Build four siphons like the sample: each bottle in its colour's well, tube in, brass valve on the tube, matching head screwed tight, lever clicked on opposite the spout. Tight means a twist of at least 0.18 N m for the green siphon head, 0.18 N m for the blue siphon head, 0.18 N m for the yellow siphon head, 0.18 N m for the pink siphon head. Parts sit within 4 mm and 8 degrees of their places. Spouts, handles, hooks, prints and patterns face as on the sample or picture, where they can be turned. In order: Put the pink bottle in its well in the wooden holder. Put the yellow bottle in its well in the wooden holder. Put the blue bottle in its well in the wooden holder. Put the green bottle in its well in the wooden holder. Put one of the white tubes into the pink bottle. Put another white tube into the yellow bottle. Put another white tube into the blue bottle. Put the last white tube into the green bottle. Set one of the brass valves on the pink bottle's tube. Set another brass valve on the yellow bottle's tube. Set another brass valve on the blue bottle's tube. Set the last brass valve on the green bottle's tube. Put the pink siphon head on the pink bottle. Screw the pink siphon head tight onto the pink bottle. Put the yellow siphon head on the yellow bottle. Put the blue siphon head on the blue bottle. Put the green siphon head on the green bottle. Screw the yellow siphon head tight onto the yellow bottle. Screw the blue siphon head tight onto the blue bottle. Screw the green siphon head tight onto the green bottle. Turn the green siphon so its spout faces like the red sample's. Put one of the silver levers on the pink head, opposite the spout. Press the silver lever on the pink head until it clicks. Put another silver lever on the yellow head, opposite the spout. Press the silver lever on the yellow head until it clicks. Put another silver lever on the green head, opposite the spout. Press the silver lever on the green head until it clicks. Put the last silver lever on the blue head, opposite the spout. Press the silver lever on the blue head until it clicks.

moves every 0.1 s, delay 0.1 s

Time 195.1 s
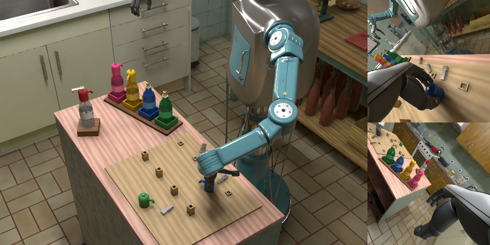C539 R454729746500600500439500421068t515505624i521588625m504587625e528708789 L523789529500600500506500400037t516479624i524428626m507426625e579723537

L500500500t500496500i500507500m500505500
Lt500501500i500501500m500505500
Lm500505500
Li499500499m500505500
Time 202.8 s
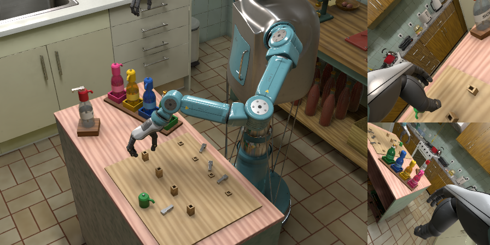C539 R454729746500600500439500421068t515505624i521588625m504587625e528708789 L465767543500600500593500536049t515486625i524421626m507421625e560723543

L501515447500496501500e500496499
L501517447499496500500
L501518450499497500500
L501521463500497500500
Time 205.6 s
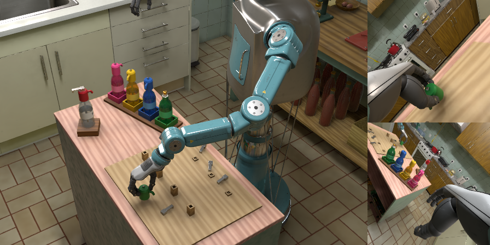C539 R454729746500600500439500421068t515505624i521588625m504587625e528707789 L467781517499600500591501541030t515477625i524432626m506431625e558725545

L507477548500505500500e517493489
L508479550501505499500
L508479550501504499500
L507479550501504500500
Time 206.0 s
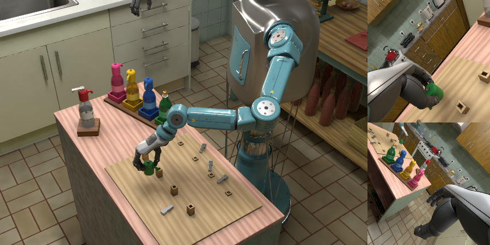C539 R454729746500600500439500421068t515505624i521588625m504587625e528708789 L470773535499600499593501536030t515477625i524432626m506431625e566723540

L507479550501504500500
L507479550500504500500
L507479549500504500500
L507480549501505499500
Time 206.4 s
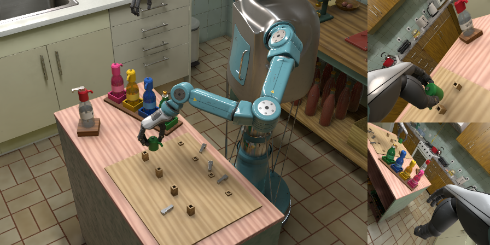C539 R454729746500600500439500421068t515505624i521588625m504587625e528708789 L473763559499600499595501530030t515477625i524432626m506431625e566722540

L507480550501505499500
L507480550500504499500e481499508
L507479549500504500500
L507479549500504500500
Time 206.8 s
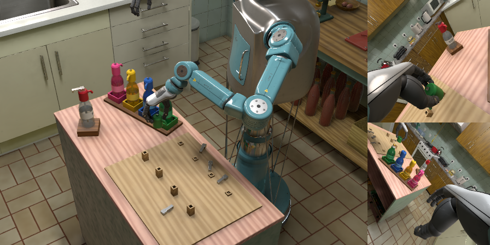C539 R454729746500600500439500421068t515505624i521588625m504587625e528708789 L477754580499600500597501524030t515477625i524432626m506431625e560723543

L507479549501504500500
L507479549501504499500
L507480549500504499500
L507482549500504500500
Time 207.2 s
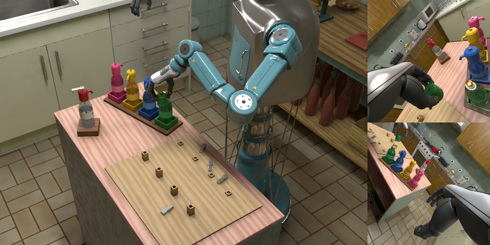C539 R454729746500600500439500421068t515505624i521588625m504587625e528708789 L480745601500600500598500518030t515477625i524432626m506431625e548723550

L506486546500504500500t500491498
L505496535500504500500e480498520
L503505522e490500511
L502505510e497502505
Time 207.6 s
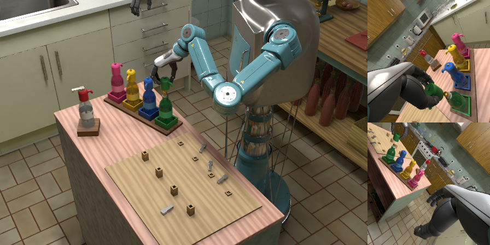C539 R454729746500600500439500421068t515505624i521588625m504587625e528708789 L483741618499600500599501513030t514477624i524432626m506431625e537722560

hold
hold
hold
hold
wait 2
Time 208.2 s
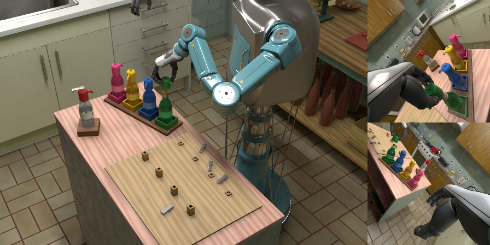C539 R454729746500600500439500421068t515505624i521588625m504587625e528708789 L483742620499600500599501513030t514477624i524432626m506431625e536723562

L500501499
hold
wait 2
L499508501500501500500
L499515502500502500500
